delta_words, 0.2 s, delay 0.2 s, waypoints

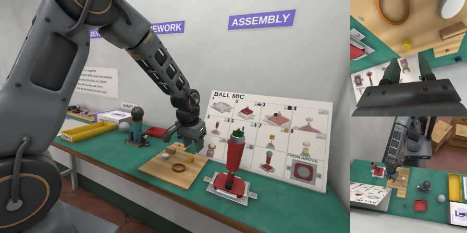R 85 245 553, 26 93 25, -71 1 70, 44. Base. Camera 319, 2 25 97, 100 -7 0

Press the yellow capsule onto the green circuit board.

R down 21 away 1 tipaway 0
